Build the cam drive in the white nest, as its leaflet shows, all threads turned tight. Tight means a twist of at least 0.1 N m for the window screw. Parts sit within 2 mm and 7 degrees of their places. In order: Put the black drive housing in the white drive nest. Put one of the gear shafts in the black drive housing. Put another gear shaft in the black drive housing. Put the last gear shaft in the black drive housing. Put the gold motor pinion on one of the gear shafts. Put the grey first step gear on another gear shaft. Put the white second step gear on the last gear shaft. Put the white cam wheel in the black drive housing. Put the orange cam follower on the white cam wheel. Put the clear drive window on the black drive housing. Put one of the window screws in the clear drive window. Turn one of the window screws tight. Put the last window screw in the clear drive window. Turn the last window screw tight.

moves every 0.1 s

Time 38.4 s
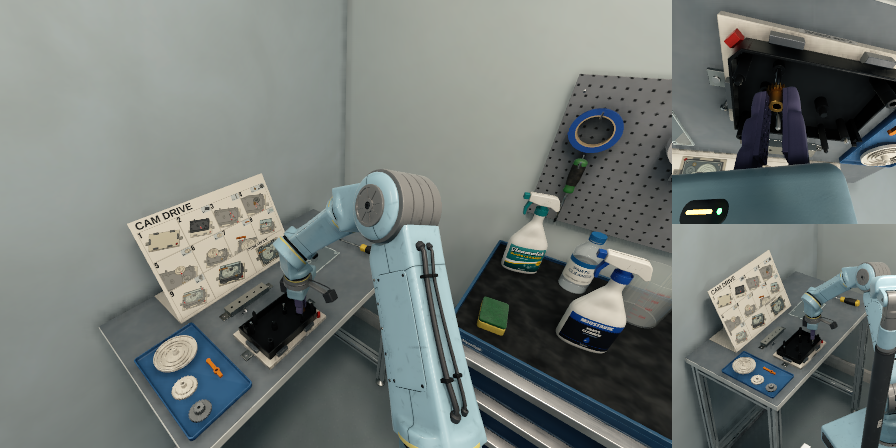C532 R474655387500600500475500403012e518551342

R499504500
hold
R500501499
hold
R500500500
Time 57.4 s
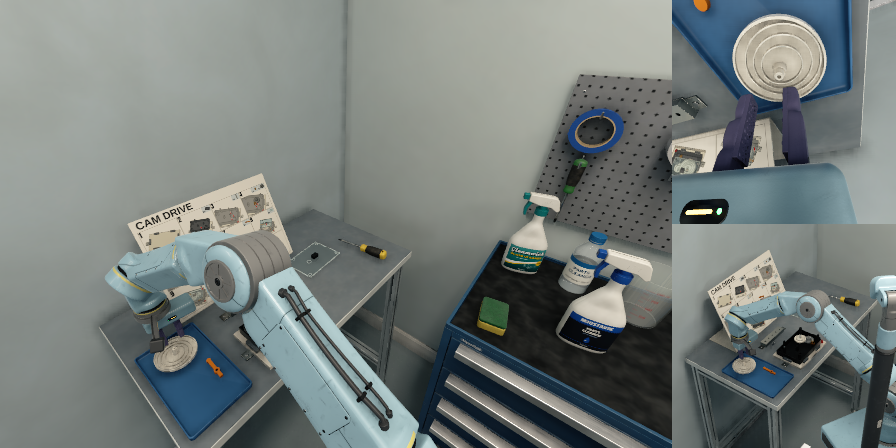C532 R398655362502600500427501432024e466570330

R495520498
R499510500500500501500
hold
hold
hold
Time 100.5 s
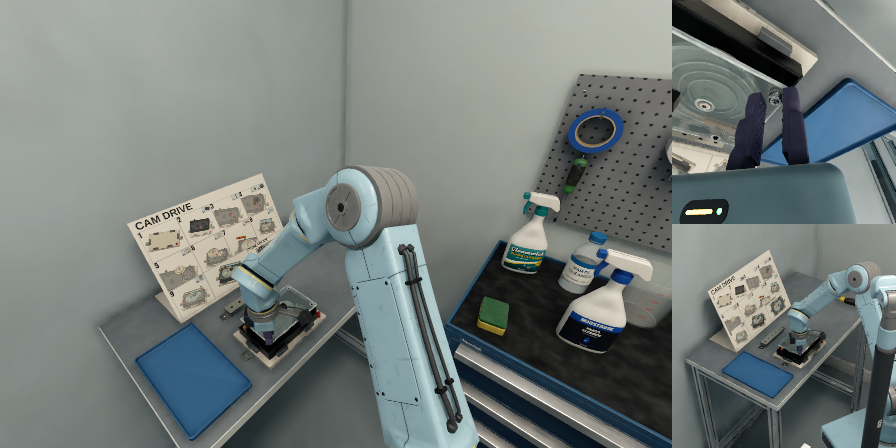C532 R458655364500600500511500401016e508546334

R504501502500445500500
R503500502500445500500
R503500502500445500500
R502500503500445500500
R501500503500449500500
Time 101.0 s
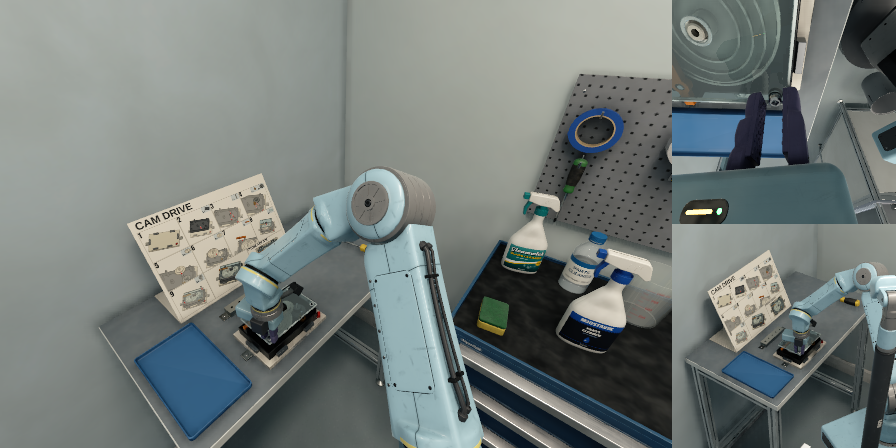C532 R460655365500600500595500468016e516550340

R501500502500468500500
R501501501500488500500
hold
hold
R498500500
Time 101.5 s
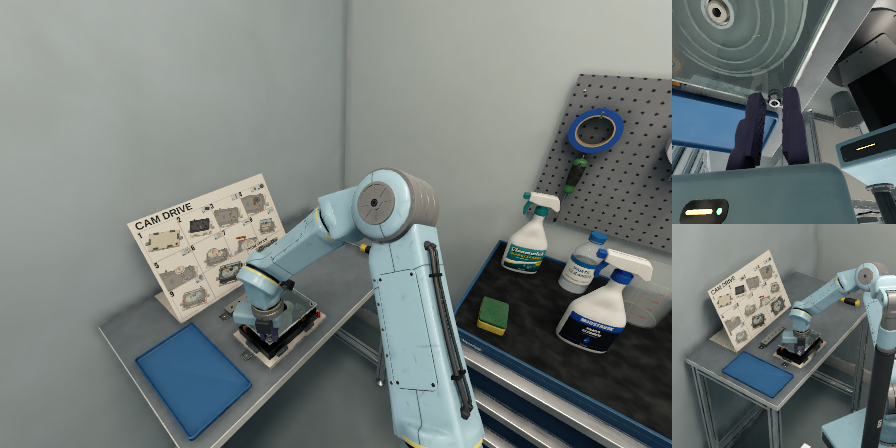C532 R460655365500600500599500488016e518551342

R497500500500500500483
hold
hold
hold
R500499500500504500500
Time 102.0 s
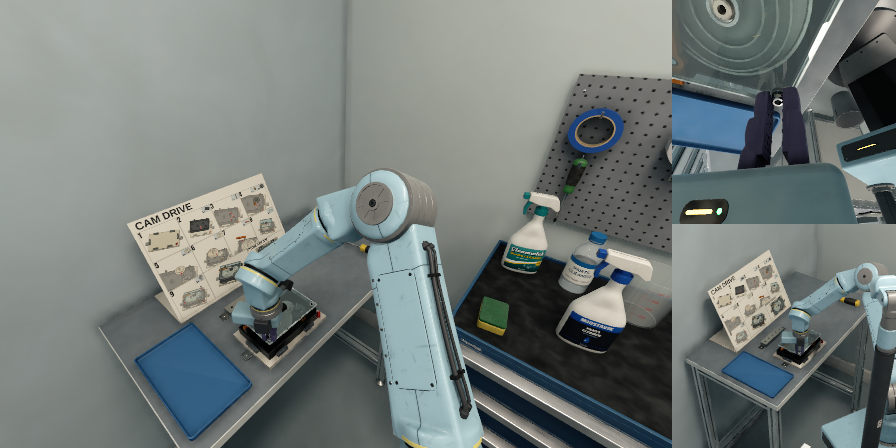C532 R459655365500600500599500487009e518551342

R500500499500522500500e497498498
R499500499500542500500
R499500498500553500500
R498500498500555500500
R498500499500555500500
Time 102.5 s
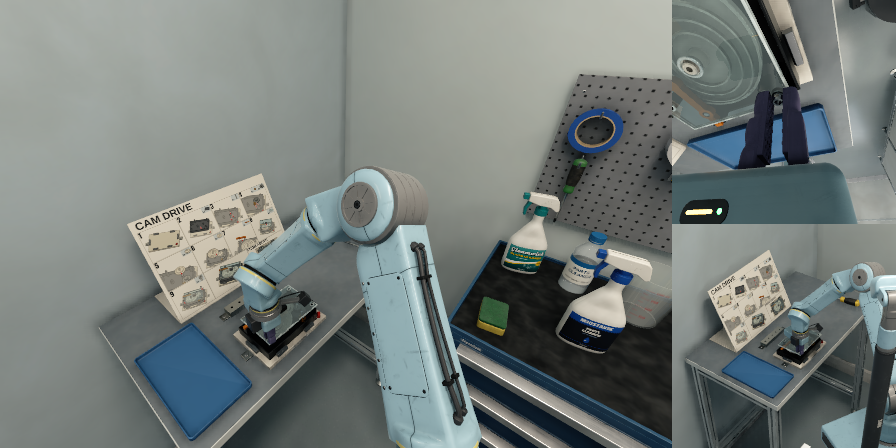C532 R459655365500600500565500424009e513548338

R498500499500555500500
R498500500500555500500
R497500500500556500500
R497500501500556500500
R498500501500555500500
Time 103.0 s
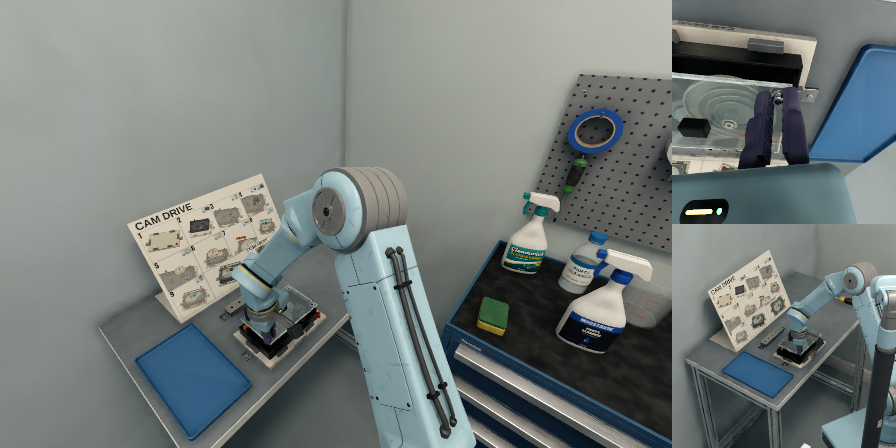C532 R457655364500600500456500410009e504545331

R498500502500555500500
R498500502500556500500
R499500503500555500500
R499500503500555500500
R500500503500555500500
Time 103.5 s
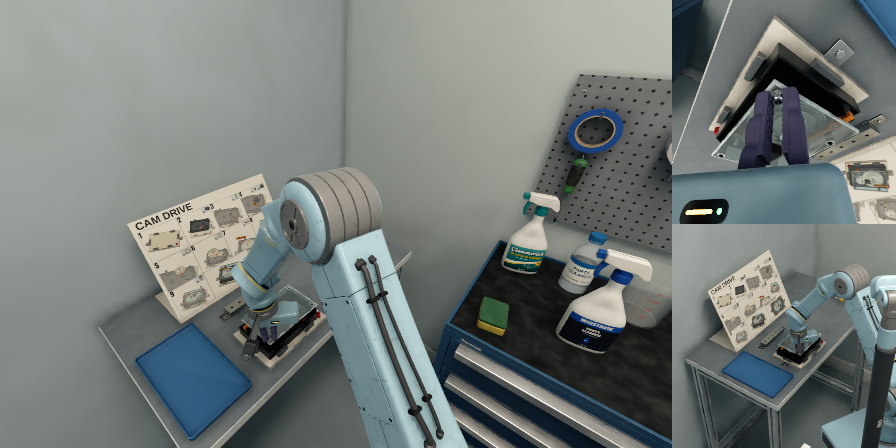C532 R457655366500600500400500494009e495544325

R500500503500555500500e488500491
R501500503500555500500
R502500502500555500500
R502500502500555500500
R502500502500556500500
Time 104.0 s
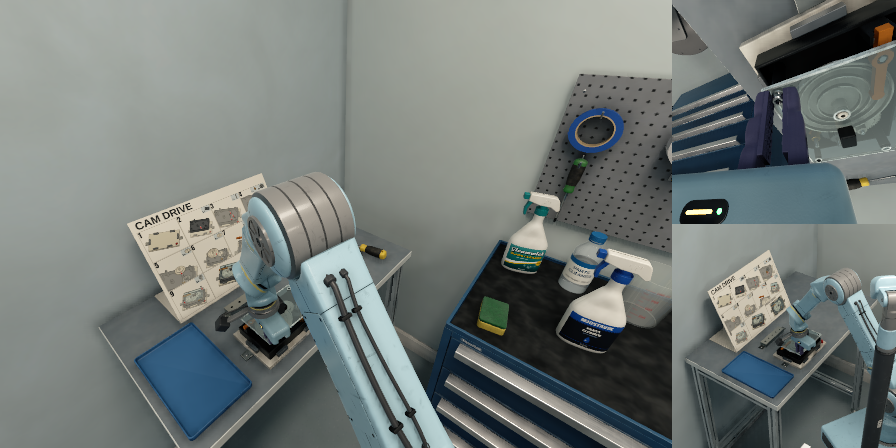C532 R457655367501600500445500583009e488544319

R502500501500555500500
R502500501500555500500
R502500500500555500500
R503500500500555500500
R502500499500555500500
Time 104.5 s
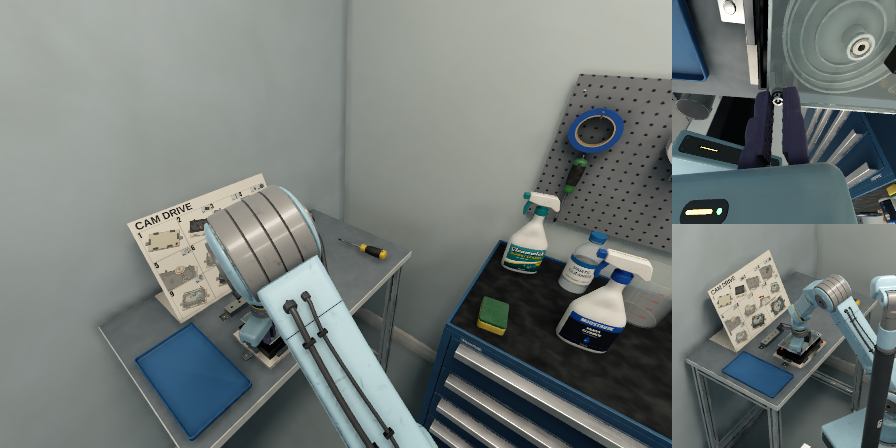C532 R459655367501600500544500590009e479545313

R502500499500553500510
R501500499500535500507
R500500499500513500500
hold
hold
R501500500
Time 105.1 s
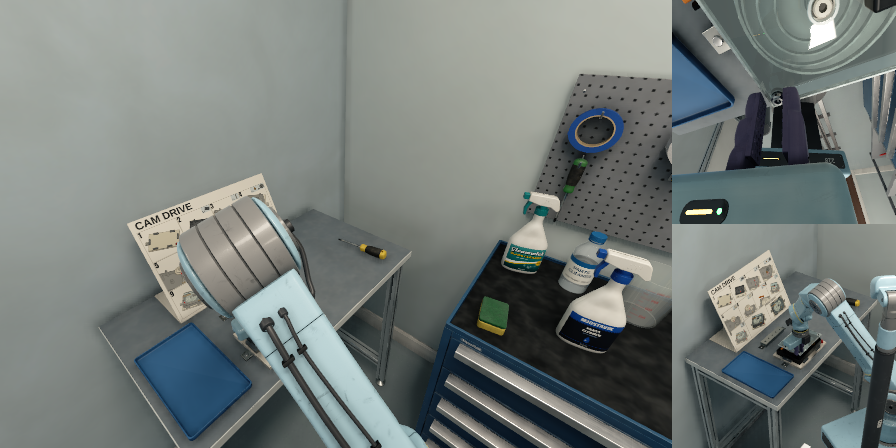C532 R459654367501600500577499563016e474547309

R502500501500497500500
R501500502500478500500e510497508
R498501503500457500500
R497500503500447500500
R496500501500445500500
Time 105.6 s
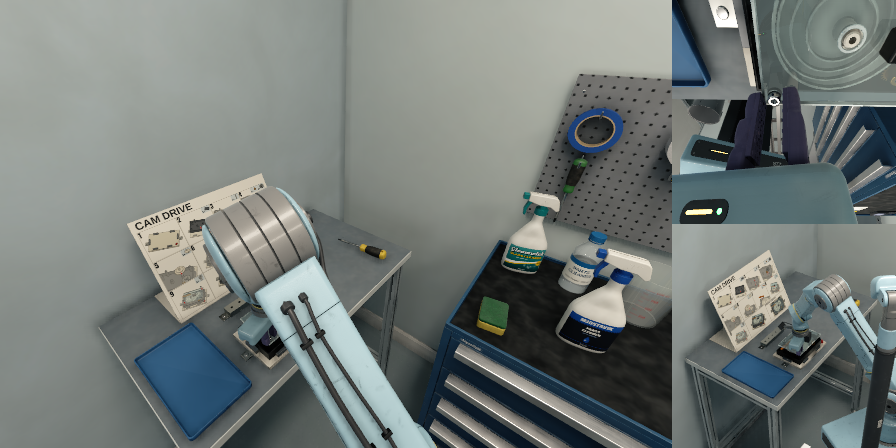C532 R459655368501600500534500594016e479545313

R497500500500445500500
R497500500500445500500
R496500499500444500500
R497500499500444500500e518498513
R498500498500445500500
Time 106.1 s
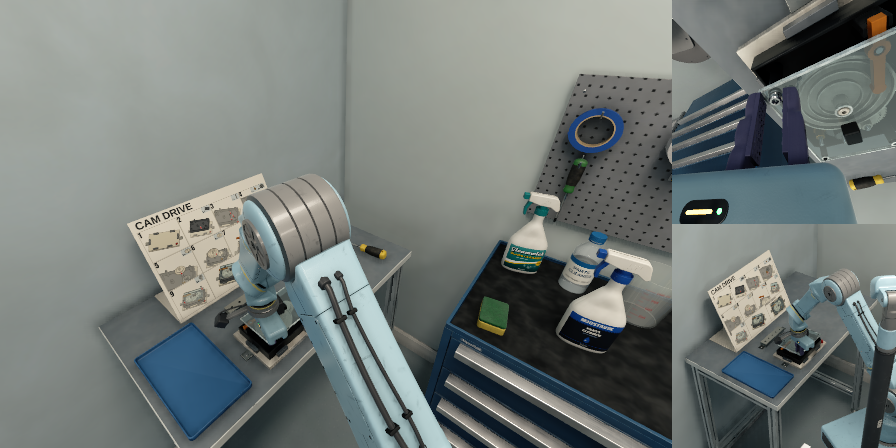C532 R457655367501600500435500576016e488544320

R498501498500445500500
R498501496500444500500
R499500496500445500500
R501500497500445500500
R501501497500444500500
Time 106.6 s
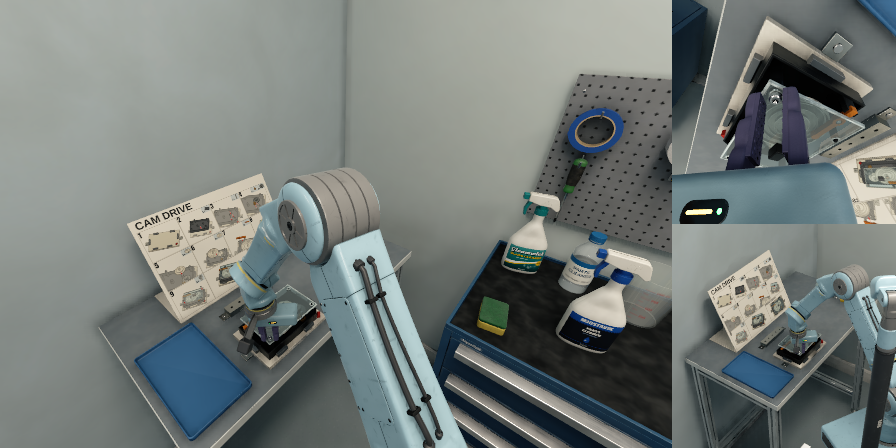C532 R456655365500600500402500481016e496544325

R502501497500445500500
R502500497500445500500
R502500498500444500500
R503500498500444500500
R503500499500445500500e518505513
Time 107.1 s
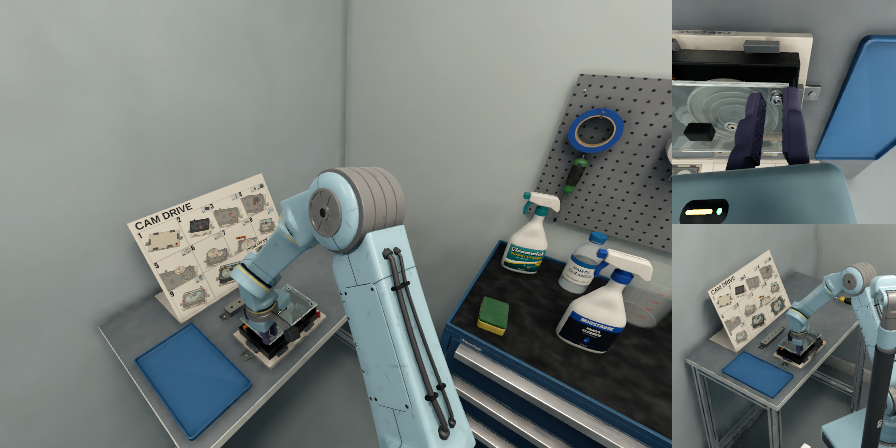C532 R457655364500600500467500406016e504545331

R503501499500444500500
R504501501500445500500
R503500501500445500500
R503501502500445500500
R503501502500445500500
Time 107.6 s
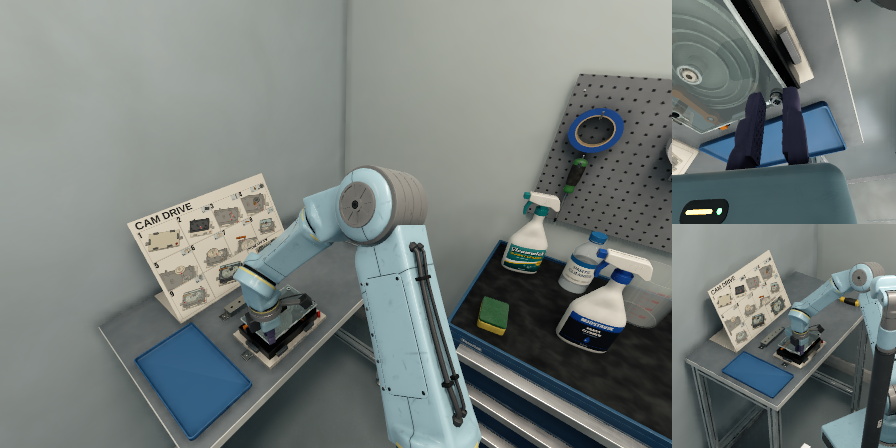C532 R459655364500600500566500424016e513548338

R502501502500445500500
R502501503499448500500
R501501502499466500500
R501500501500487500500
hold
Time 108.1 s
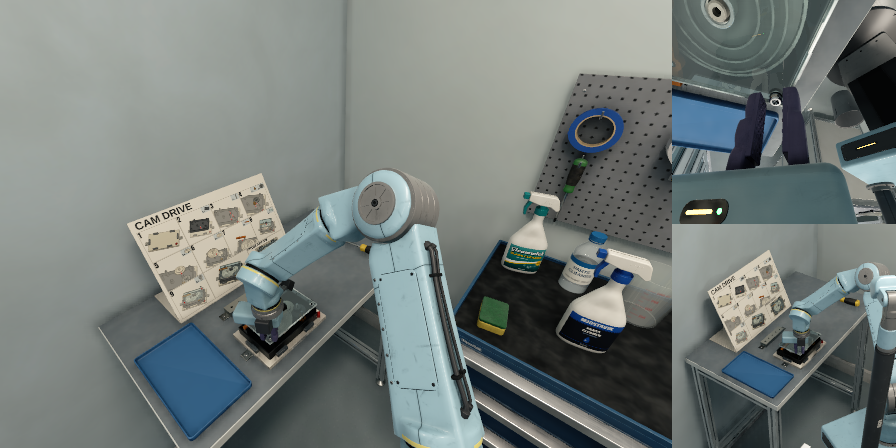C532 R460655365500600500599500488016e518551342

hold
R498500501
R497500501500500500483
hold
hold
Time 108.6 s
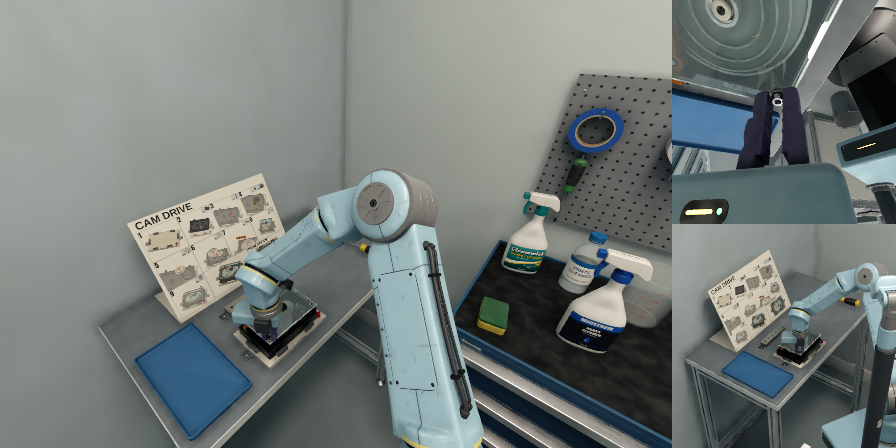C532 R459655365500600500599500488010e518551342

hold
R500501500500504500500
R500501499500522500500e497498498
R499501498500542500500
R499500498500552500500
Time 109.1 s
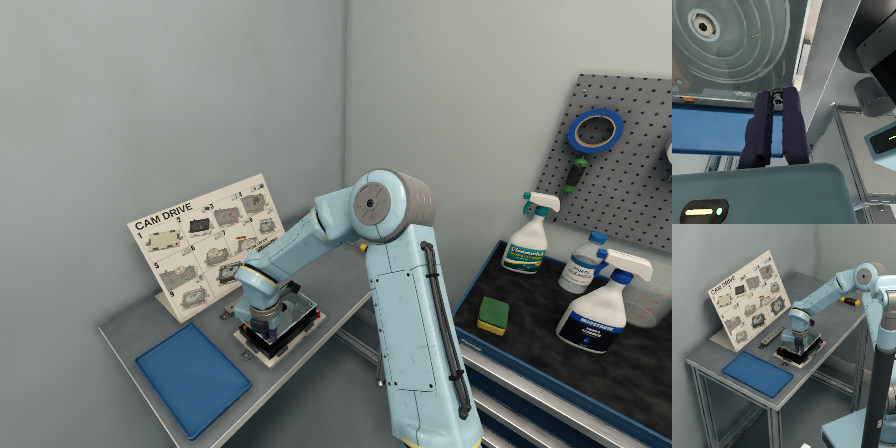C532 R459655365500600500590500457009e516550341

R498500498500555500500
R498500499500555500500
R498500499500555500500
R497500500500556500500
R497500501500555500500
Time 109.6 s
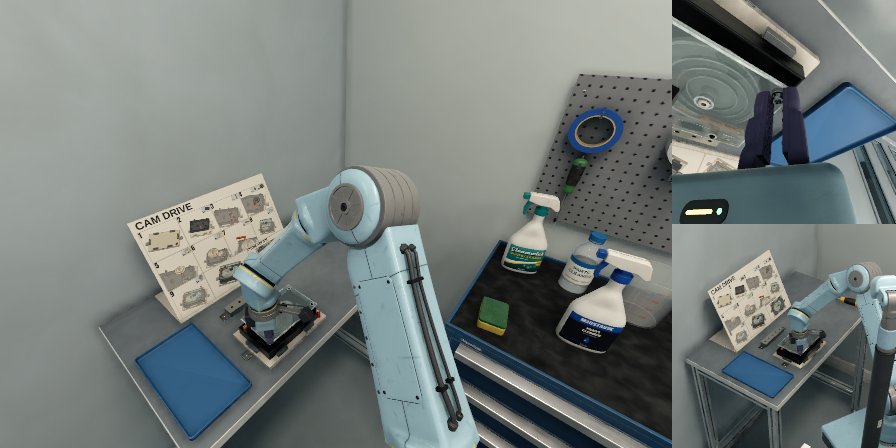C532 R458655364500600499507499400009e508546334

R497500501500555500500
R498500502500555499500
R498500502500556499500
R498500502500555500500
R499500503500555500500
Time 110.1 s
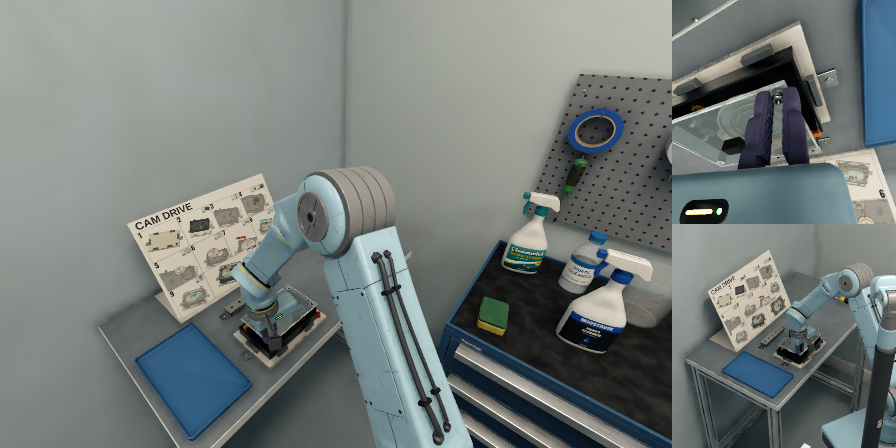C532 R457655365500600500417500444009e499544328

R499500503500556500500
R500500503500556500500e487500491
R500500503500556500500
R501500503500555500500
R501500502500555500500
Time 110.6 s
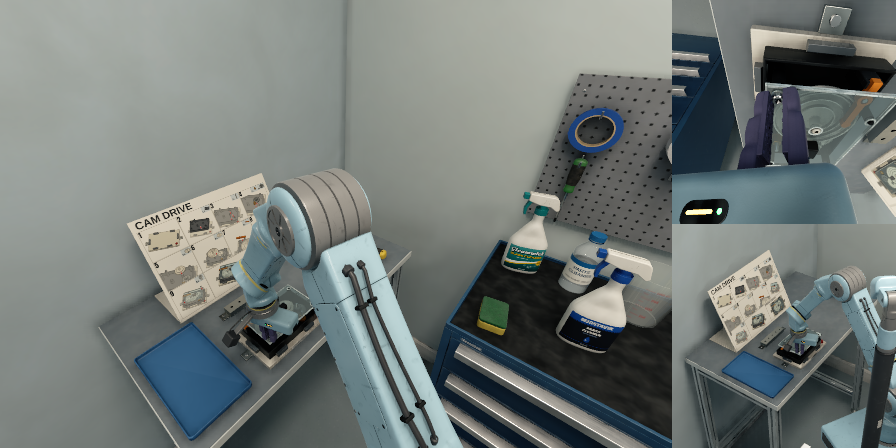C532 R457655366500600500410500544009e491544322

R502500502500555500500
R502500502500555500500
R502500501500556500500
R502500500500556500500
R502500500500555500500
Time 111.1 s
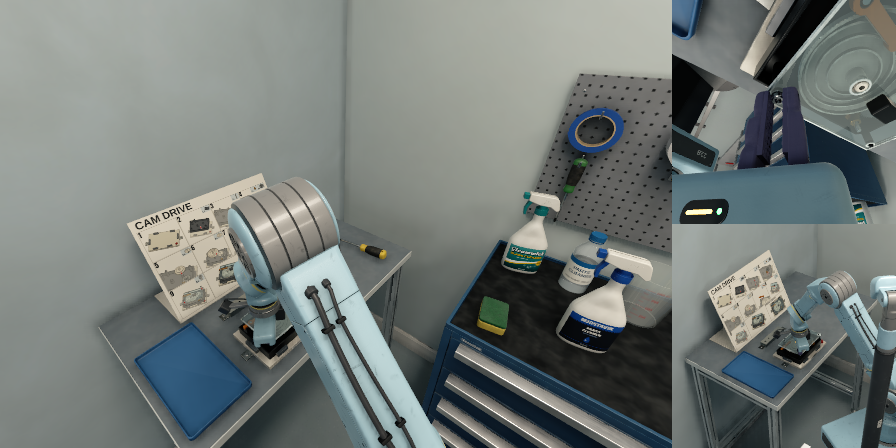C532 R458655367500600500495500600009e482544315

R502500500500555500500e486503490
R502500499500556500500
R502500499500552500510
R501500499500534500507
hold
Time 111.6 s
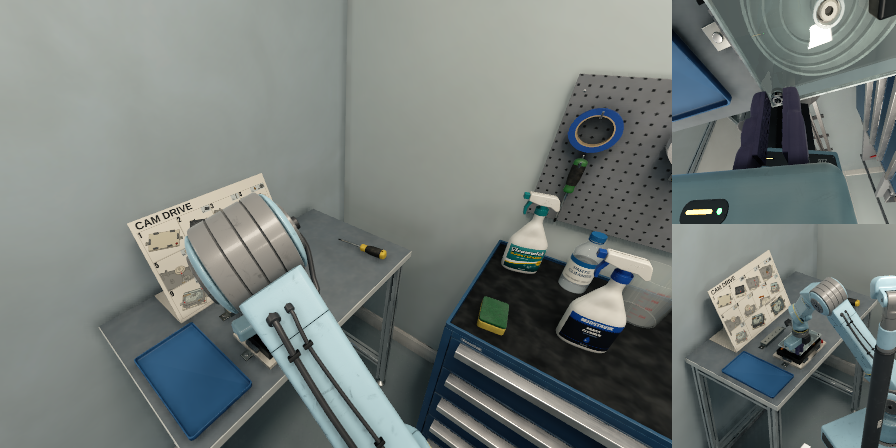C532 R459654367501600500576499565017e475546310

hold
hold
R501500500500500500500
R502500501500498500500
R501500502500479500500
